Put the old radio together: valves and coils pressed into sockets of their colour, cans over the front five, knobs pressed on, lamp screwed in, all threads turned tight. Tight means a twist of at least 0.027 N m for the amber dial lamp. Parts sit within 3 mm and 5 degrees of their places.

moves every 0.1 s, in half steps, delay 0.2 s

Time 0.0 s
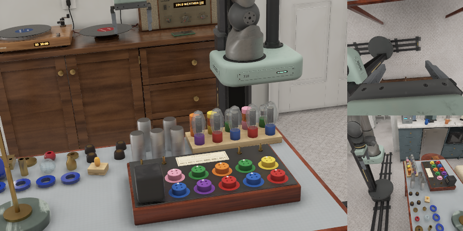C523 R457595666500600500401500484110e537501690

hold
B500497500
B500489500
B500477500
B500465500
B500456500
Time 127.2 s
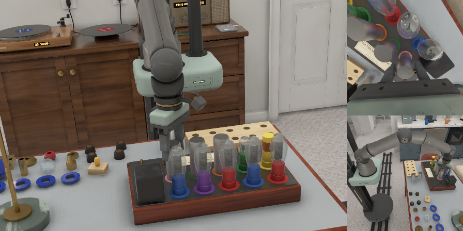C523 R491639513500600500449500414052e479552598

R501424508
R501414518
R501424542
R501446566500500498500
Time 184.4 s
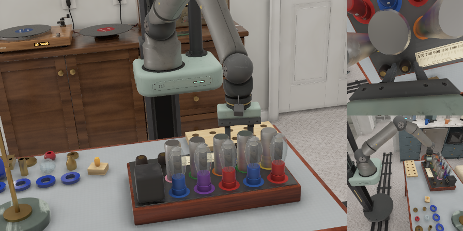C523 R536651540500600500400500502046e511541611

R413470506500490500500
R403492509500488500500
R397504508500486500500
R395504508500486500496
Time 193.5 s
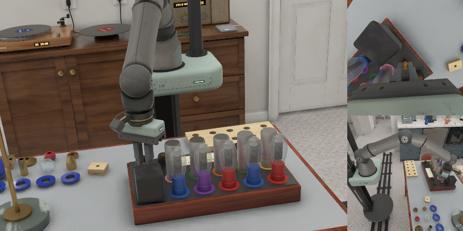C523 R473648514501600500416501554016e481554597

R500504500500604502500
R500504500500604500500
R500504500500604500500
R500504500500604500500
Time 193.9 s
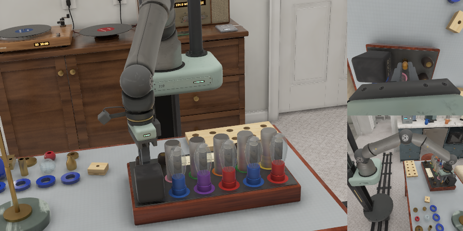C523 R473648514500600500479500598016e486556596

R500504500500604500500
R500504502500602500500
R500504502502602500500
R500504502502604500500
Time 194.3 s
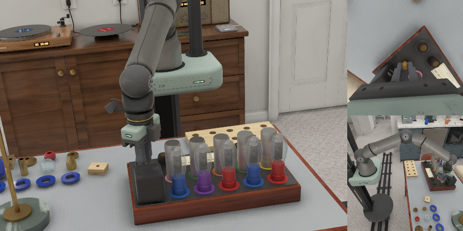C523 R473648514500600500554500584016e490557596

R500504502500604500500
R500504502500598500500
R500504502502560500500
R500504502502522500500
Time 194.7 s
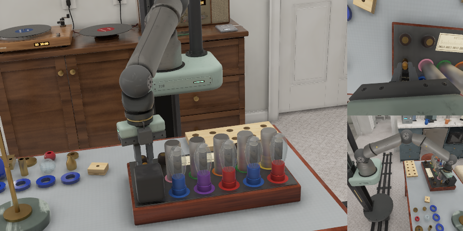C523 R473648514501600499597500523016e495559596

hold
hold
R500504502500500500509
hold
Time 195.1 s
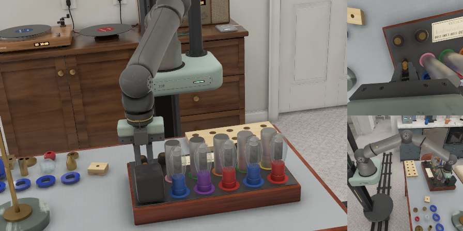C523 R473648513500600500600500505016e496560596

hold
hold
R500498500502492500500
R500500500500456500500
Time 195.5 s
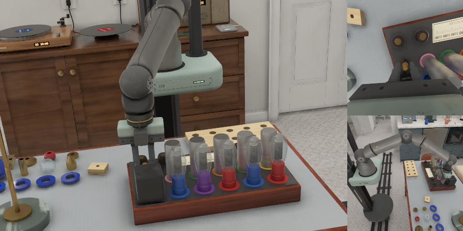C523 R473649514500600500600500505025e496560596

R500500500500416500500
R500498500500398500500
R500500498500396500500
R500500500500396500500
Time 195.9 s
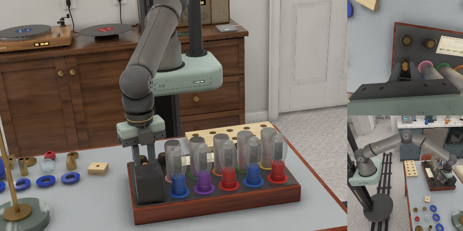C523 R473649514500600500589500546025e494559596

R500500500500394500500
R500500500500396500500
R500500500500396500500
R500500500500396500500
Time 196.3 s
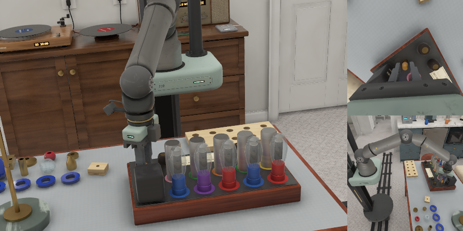C523 R473649514500600500528500596025e490557596

R500500500500396500500
R500500500500396500500
R500500500502396500500
R500500500502396500500
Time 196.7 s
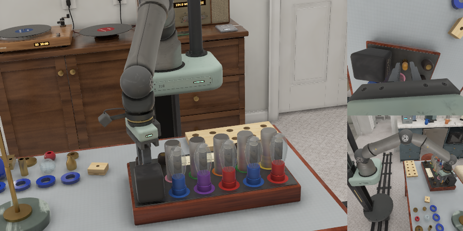C523 R473649514500600500451500587025e485555597

R500500500500396498500
R500500500500396498500
R500500500500396500500
R500502500500394500500
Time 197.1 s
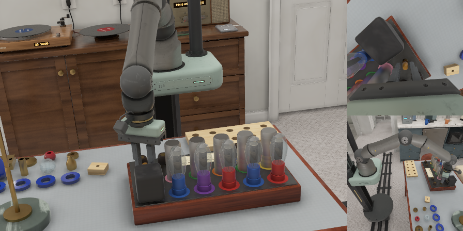C523 R473649514500600500404500526025e480555597

R500500502500396500500
R500500500500396500500
R502500500500396500500
R500500500500396500500
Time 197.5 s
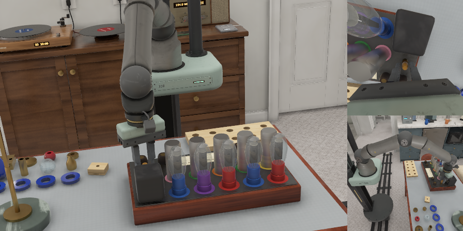C523 R473649514500600500414500449025e474555597

R498500500500396500500
R500500500500396500500
R500500500500396500500
R500500500500396500500
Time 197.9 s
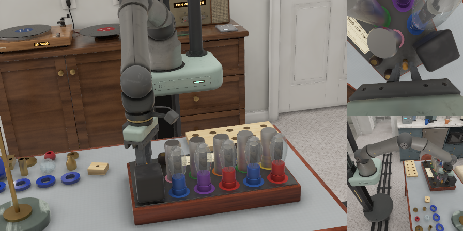C523 R473649514500600500476500403025e469555597

R500500500500400500500
R500500500500424500500
R500500500500452500500
R500500500500478500500
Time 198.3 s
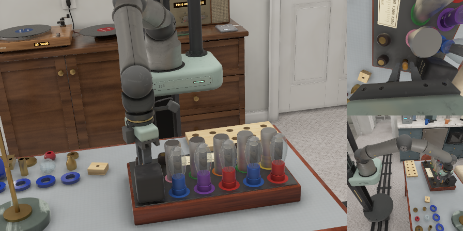C523 R473649514500600500549500413025e465557597

R500500500500494500500
hold
R500500500500500500497
R500500500500500500496
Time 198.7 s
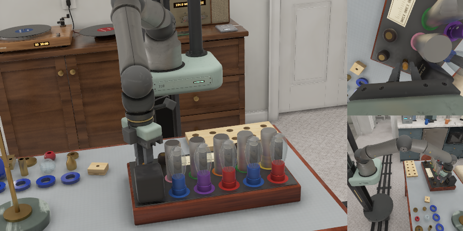C523 R473649514500600500562500422025e463557597

R500500500500500500497
hold
R500500500500502500497
hold
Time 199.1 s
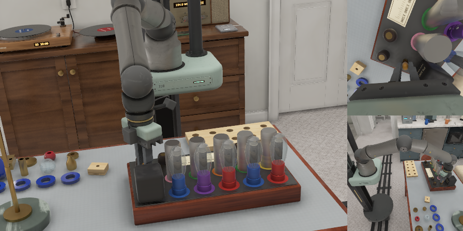C523 R473649514500600500562500422019e463557597

R500500500500500500497
hold
R500500500500506500500
R500500500500544500500
R500500500500586500500
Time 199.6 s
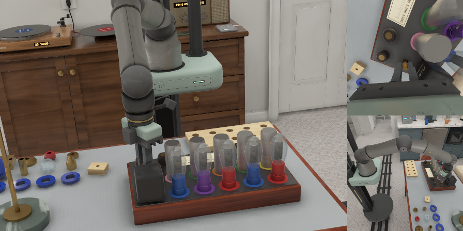C523 R473649514500600500562500422016e463557597

R500500500500604500500
R500500500500606500500
R500500500500604500500
R500500502500604500500
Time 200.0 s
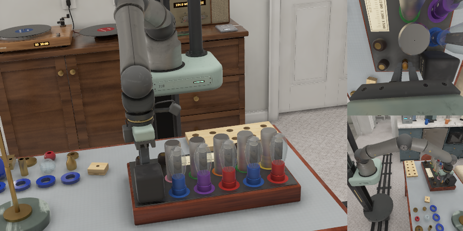C523 R473649514500600500513500401016e467556597

R500500502500606500500
R500500502500606500500
R500500502500606500500
R500500502502606500500
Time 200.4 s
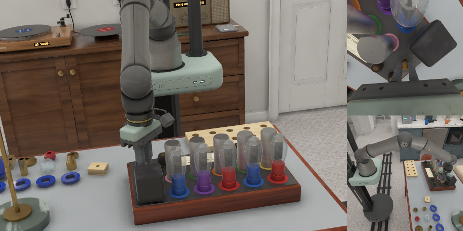C523 R473649514500600500437500422016e472555597

R500500502502606500500
R500500502500606502500
R500500502500606502500
R500500502502604500500
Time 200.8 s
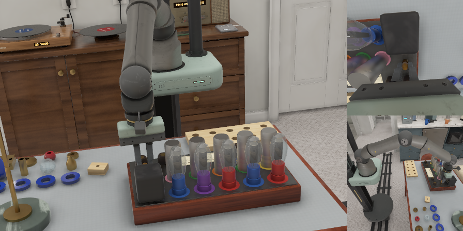C523 R473649514501600500400501492016e477555597

R500500502502604500500
R500500502500606500500
R500498502500606500500
R500498502500606500500
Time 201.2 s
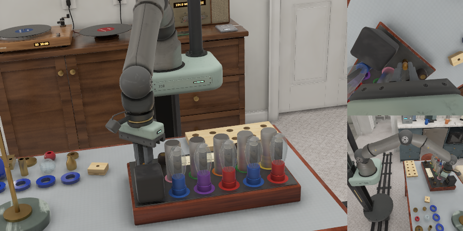C523 R473649514500600500425500566016e482555596

R500498502500606500500
R500498502500606500500
R500498502502606500500
R500498500502606500500
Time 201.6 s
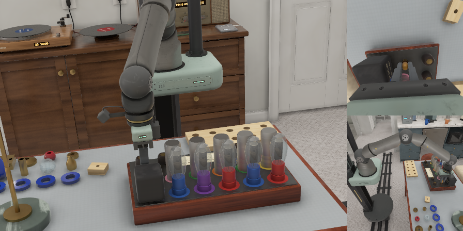C523 R473649514500600500496500600016e487556596

R500498500500606500500
R500498500500606502500
R500498500500606502500
R500498500500598500500
